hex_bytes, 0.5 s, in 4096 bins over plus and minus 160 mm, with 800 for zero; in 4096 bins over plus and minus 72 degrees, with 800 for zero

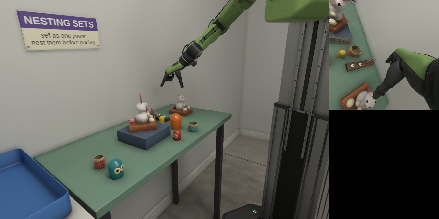R 30 187 1063, -7 94 33, -100 -9 4, 71, tips 15 -12 123, 15 104 124, 6 44 75, -10 40 66. Base. Camera 376, -1 29 96, 100 5 0

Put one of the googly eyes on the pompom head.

8C77C7A6380080080044F800800800800800800800800800800800800800800800
